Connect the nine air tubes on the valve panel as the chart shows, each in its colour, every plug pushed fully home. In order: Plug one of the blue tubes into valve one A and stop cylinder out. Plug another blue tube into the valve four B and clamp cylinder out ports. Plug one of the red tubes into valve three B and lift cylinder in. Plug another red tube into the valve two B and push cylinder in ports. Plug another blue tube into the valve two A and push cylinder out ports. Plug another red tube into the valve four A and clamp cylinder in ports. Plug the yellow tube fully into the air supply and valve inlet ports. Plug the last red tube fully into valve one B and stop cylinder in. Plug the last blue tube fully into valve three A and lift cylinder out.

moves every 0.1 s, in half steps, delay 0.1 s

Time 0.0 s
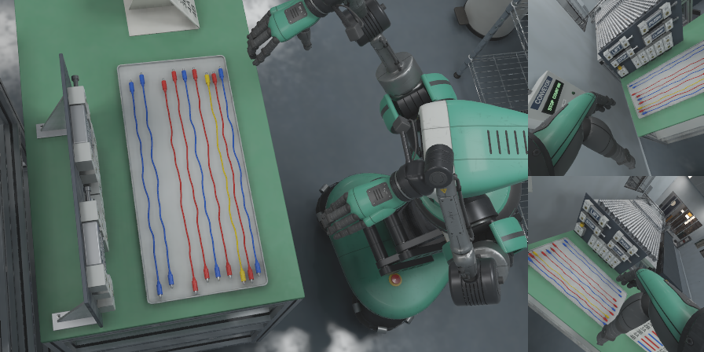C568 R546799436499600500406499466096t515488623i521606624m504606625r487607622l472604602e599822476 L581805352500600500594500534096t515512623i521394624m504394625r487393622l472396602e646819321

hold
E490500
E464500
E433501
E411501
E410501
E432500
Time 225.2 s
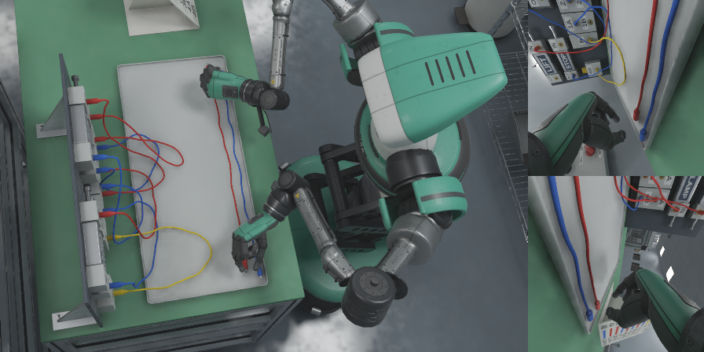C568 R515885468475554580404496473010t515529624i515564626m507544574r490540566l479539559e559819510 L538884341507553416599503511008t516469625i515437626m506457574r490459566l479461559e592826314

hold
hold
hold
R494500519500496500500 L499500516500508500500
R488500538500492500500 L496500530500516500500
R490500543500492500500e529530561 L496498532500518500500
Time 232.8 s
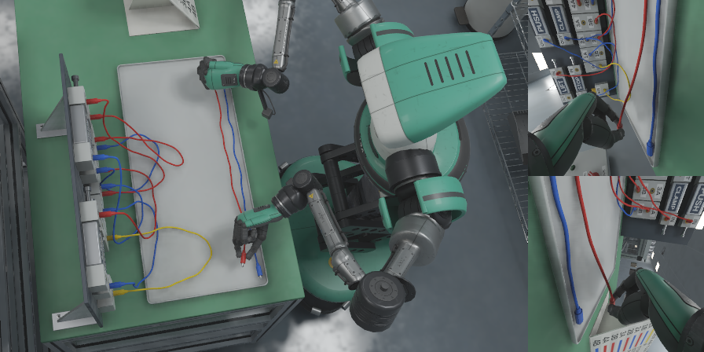C568 R509882471458555572412493453000t514535624i516557626m507544565r490542558l478541552e567832527 L534882349480555419598508481001t514466625i516443626m507455565r490458558l479459552e596825311

R481462451493468505500t501510497i501491497l501500500 L462482517507538507500t501490497i501509497r500500499e542508474
R483460450491466504500t502511496i502489496m500501499r500501499 L462484517507538507500t502489497i502510497m500500499l500499499
R490460449491466504500t502512496i502488496m500501498l500500499 L466484516507536507500t502488496i502511496m500500498r500499498
R490462447493468505500t502513496i502487495r500501498 L472488517507536507500t502487496i502513495l500499498
R486462446493468505500t502514496i502486495m500500498 L474488519506538509500t502486496i501514495r500499499e543542468
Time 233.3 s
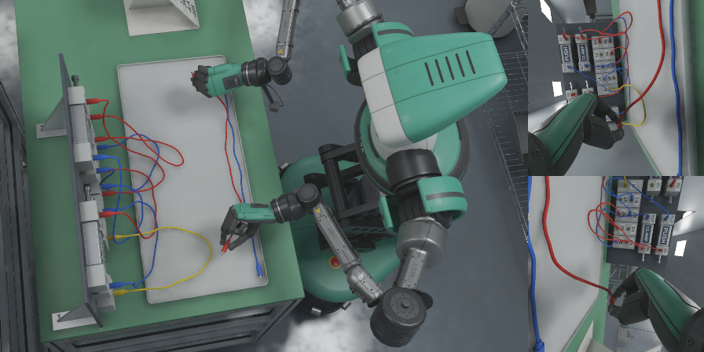C568 R505871457437557552429486431000t514536624i517557626m507545564r490543557l478541552e571832531 L524877354452557433586516451001t514465624i517444626m507455564r490457557l478459552e607827304

R482462444491466502500 L470490519506538509500r500500499e538544473
R483460442491466502500t502513496 L462492517506538509500t503486496e530532481
R481460441493468505500 L458494518507538507500
R479462441493468505500 L455494520507538507500
R479462441491468504500e494488491 L451494519509536508500
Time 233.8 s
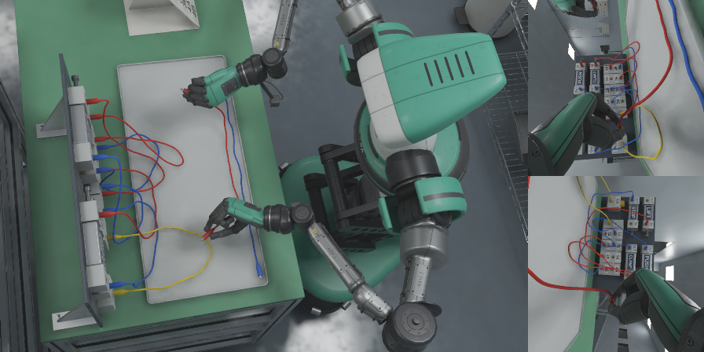C568 R500861441423557528453479414000t514536624i517557626m507545563r490543556l478541551e571831530 L514875360429555457564525427000t514465624i516444626m507455563r490457556l478458551e615835298

R479462441491466504500e494486489 L450496517509536508500
R477462439491466504500 L446498516508538510500
R477464439491468504500 L440500513506538509500
R475462438493468505500 L427506506507536507500
R475462438493466505500 L414512502507536507500
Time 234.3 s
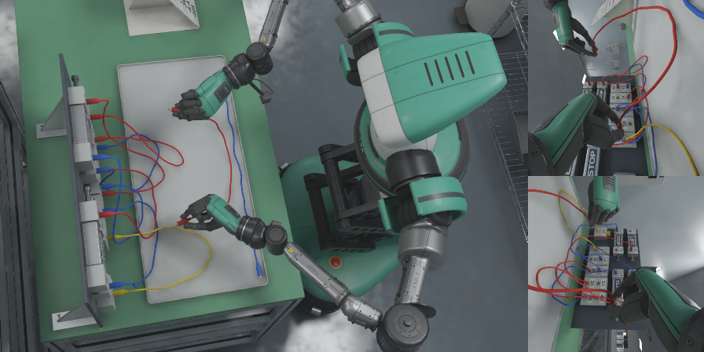C568 R494851424417555501480472406000t514536624i517557626m507545563r490543556l478541551e568827526 L499874365415551486535533412000t514465624i516444626m507455563r490457556l478458551e612838298

R476464436491466504500t503513495l501501499 L403520497505530505500
R476464436491468504500e481474464 L397524496506520503500
R477466440493470505500 L401520505504512503500
R480468447493472503500 L414514514504506503500
R484474458495478503500 L433508520
